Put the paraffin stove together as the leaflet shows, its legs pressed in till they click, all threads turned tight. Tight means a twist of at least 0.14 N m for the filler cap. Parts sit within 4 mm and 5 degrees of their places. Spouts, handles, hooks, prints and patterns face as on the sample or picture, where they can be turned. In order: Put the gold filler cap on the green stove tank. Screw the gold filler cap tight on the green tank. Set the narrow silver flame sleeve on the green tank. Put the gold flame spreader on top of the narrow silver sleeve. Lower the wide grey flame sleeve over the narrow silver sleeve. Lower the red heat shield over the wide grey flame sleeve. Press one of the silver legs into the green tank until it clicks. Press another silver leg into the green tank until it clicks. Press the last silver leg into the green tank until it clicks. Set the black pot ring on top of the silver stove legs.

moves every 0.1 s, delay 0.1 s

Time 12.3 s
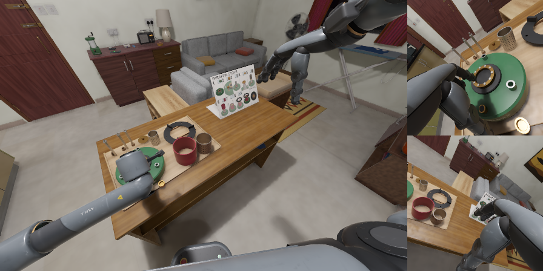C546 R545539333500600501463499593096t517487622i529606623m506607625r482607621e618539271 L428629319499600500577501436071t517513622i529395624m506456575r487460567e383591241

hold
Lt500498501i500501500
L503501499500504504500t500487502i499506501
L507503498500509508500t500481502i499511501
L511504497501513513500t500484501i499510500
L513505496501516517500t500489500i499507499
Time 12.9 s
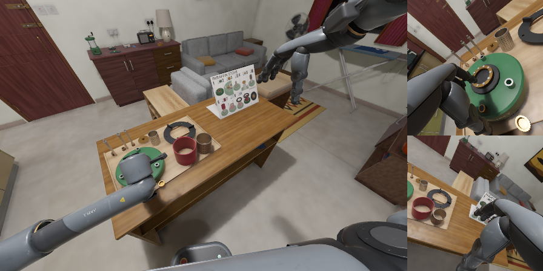C546 R545539333500600501463499593096t517487622i529606623m506607625r482607621e618539271 L430630319493600500573505431057t517502624i528403626m506456575r487460567e383591242

L515507495501519518500t500489500i500507499
L515507495501519518500i499510500
L515507495501519519500i499511500
L514508495501519519500t500499500i500501500m500500499
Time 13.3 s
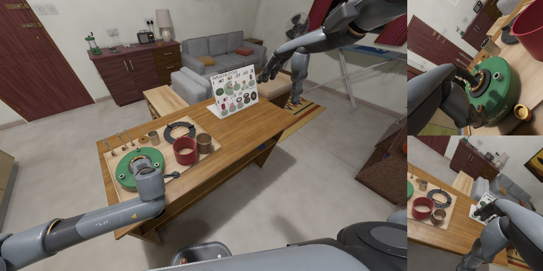C546 R545539333500600501463499593096t517487622i529606623m506607625r482607621e618539271 L435632317467594507548523415037t517488624i527414625m506456575r487460567e384590247

L514508494500519518500t500493499i500504499m500500498r500500498e502496513
L514508494500519518500t500499500i500503500m500500499r500501500
L513508495501519518500i500507500r500500499
L512509495501519518500t500503500i500502500m500500501r500500501
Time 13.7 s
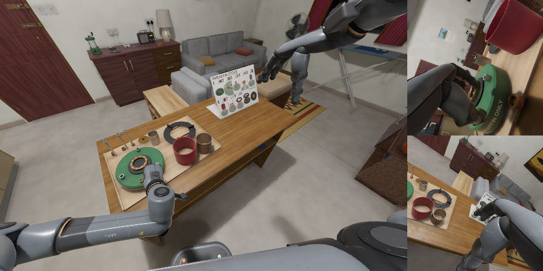C546 R545539333500600501463499593096t517487622i529606623m506607625r482607621e618539271 L441635315445581521512533406028t517483623i527420625m506456574r487460566e386589253

L511510495500519518500
L510511495500518518500
L510513496501519519500e502496511
L509514496501519519500e502495511
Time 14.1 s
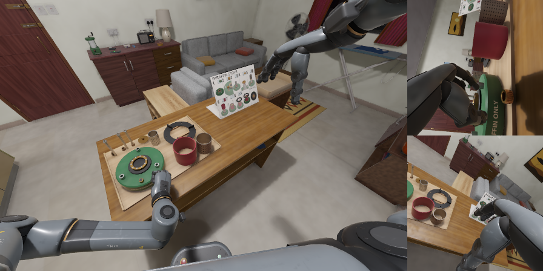C546 R545539333500600501463499593096t517487622i529606623m506607625r482607621e618539271 L445639314433563540475532408030t517485623i526422625m506456575r487460567e387589257

L508516497501518518500e502496509
L507517497500517516500e502497507
L504514498500514513500e500496506
L502509499500510509500
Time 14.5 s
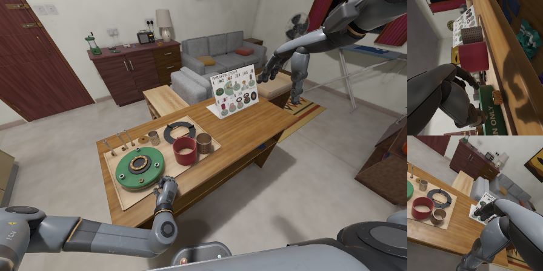C546 R545539333500600501463499593096t517487622i529606623m506607625r482607621e618539271 L449645313432543560443521420030t517486623i526422625m506456575r487460567e388588261

L501505499500505504500
hold
hold
hold
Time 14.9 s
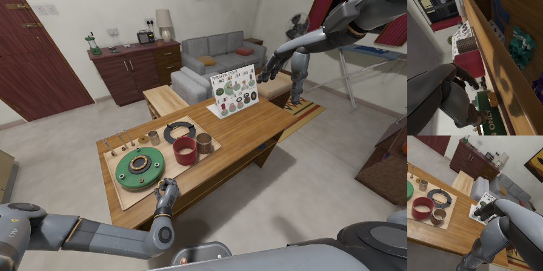C546 R545539333500600501463499593096t517487622i529606623m506607625r482607621e618539271 L450647313435537566434516426030t517486623i526422625m506456575r487460567e388587262

L497504503t500498500i500501500
L495508505t500493499i499506499m500500499r500500499
L494510506t500498500i500501500m500501500r500500501
L494511507t500493499i499507499m500500499r500500499
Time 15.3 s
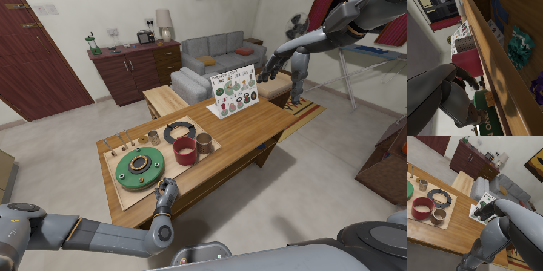C546 R545539333500600501463499593096t517487622i529606623m506607625r482607621e618539271 L448650314435537566435516426025t517482623i526425624m506456574r487460566e388587262

L494511507500500499500t500501501i500499501m500500501r500500501
L495509506
L498505503
Lt500501500i500499500
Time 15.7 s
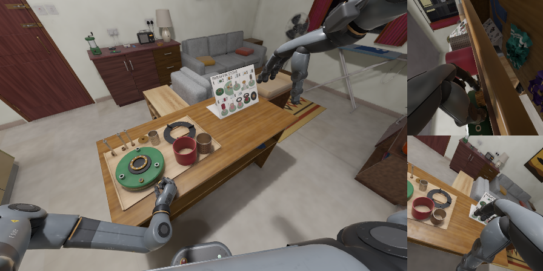C546 R545539333500600501463499593096t517487622i529606623m506607625r482607621e618539271 L446654317435538566435517426025t517482624i526425625m506456575r487460567e389587262

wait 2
Lt500495500i500505500
hold
Lt500495500i500505500
Lt500496500i500506500
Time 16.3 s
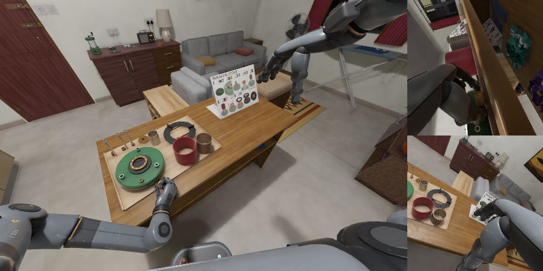C546 R545539333500600501463499593096t517487622i529606623m506607625r482607621e618539271 L446654317435538566435517426020t517479624i526428625m506456575r487460567e389587262

Lt500496500i500506500
Lt500496500i500506500
Lt500499500i500502500
Lt500494499i499506498m500500499r500500499
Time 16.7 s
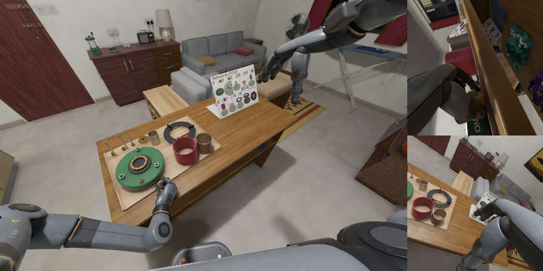C546 R545539333500600501463499593096t517487622i529606623m506607625r482607621e618539271 L446654317435538566435517426015t517476624i525433625m506456575r487460567e389587262

Lt501489497i499511496m500500497r500500497
Lt501485496i499514495
Lt502486496m500500497r500500497
Lt503485497i499514496m500500497r500500497
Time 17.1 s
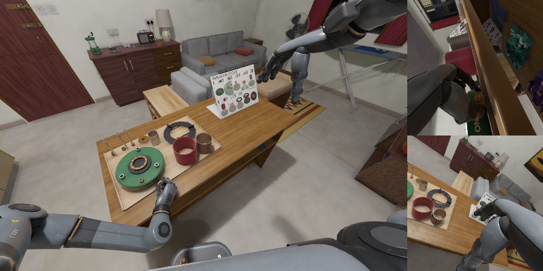C546 R545539333500600501463499593096t517487622i529606623m506607625r482607621e618539271 L446654317435538566435517426013t516474623i525435625m506456573r487460565e389587262

Lt503486497m500500497r500500497
Lm500500497r500500497
hold
Li499515495m500500497r500500497
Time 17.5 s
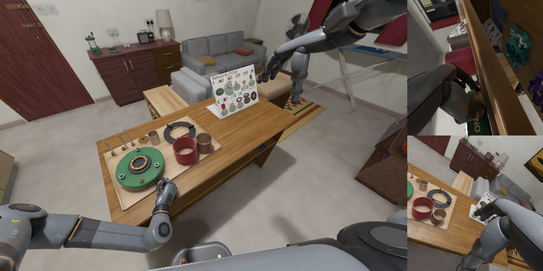C546 R545539333500600501463499593096t517487622i529606623m506607625r482607621e618539271 L446654317435538566435517426012t516474623i525435625m506456569r487460561e389587262

hold
hold
L500495500m500500497r500499498
L500491500
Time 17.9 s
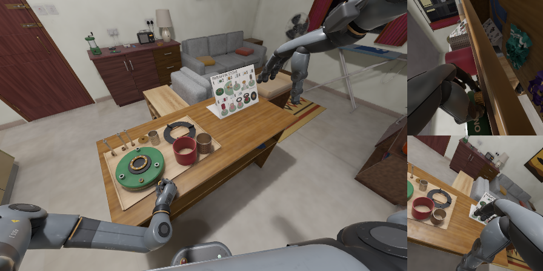C546 R545539333500600501463499593096t517487622i529606623m506607625r482607621e618539271 L446654317435538566435517426012t516474623i525435625m506456567r487460559e389587262

L500491500498499498500
L501493501495499496500t504486496m500499498r500499499
L503494502492500493500e492487502
L503494502489501490500e491483501
